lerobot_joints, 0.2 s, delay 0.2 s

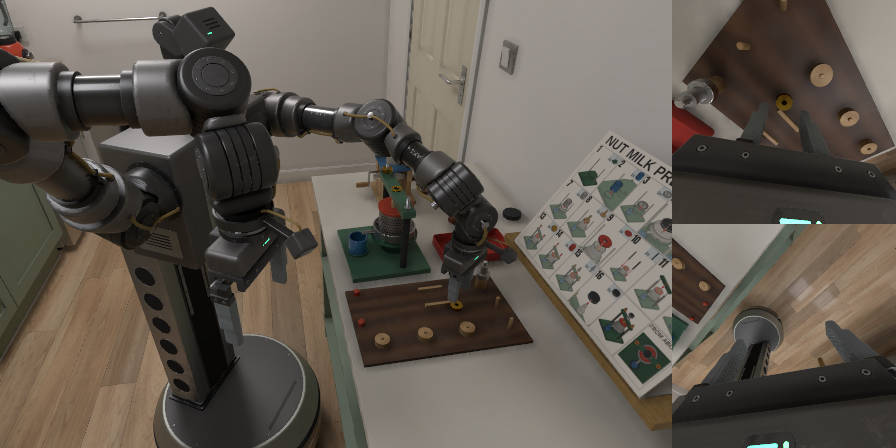R joints -17 142 34 109 -76 48 139, 423 -387 344, 0 0 -100, 0 -100 0, 110. L joints 101 -13 -129 39 -70 39 -57, 656 45 66, 0 0 -100, -38 -93 0, 42. Torso joints 643. Base. Camera 686 -755 768, -31 77 -56, 93 36 -2
{"right_j1.pos": -16.8, "right_j2.pos": 142.4, "right_j3.pos": 34.0, "right_j4.pos": 108.6, "right_j5.pos": -76.3, "right_j6.pos": 48.3, "right_j7.pos": 138.9, "right_grip.pos": 100, "left_j1.pos": 101.0, "left_j2.pos": -12.7, "left_j3.pos": -129.5, "left_j4.pos": 39.2, "left_j5.pos": -69.7, "left_j6.pos": 38.9, "left_j7.pos": -57.1, "left_grip.pos": 38, "t1.pos": 642.7, "forward.pos": 0.0, "left.pos": 0.0, "turn_left.pos": 0.0}

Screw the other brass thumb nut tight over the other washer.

{"right_j1.pos": -16.8, "right_j2.pos": 142.4, "right_j3.pos": 34.1, "right_j4.pos": 108.5, "right_j5.pos": -76.3, "right_j6.pos": 48.3, "right_j7.pos": 138.9, "right_grip.pos": 100, "left_j1.pos": 99.8, "left_j2.pos": -12.6, "left_j3.pos": -129.5, "left_j4.pos": 39.2, "left_j5.pos": -68.8, "left_j6.pos": 37.8, "left_j7.pos": -56.9, "left_grip.pos": 38, "t1.pos": 642.6, "forward.pos": 0.0, "left.pos": 0.0, "turn_left.pos": 0.0}
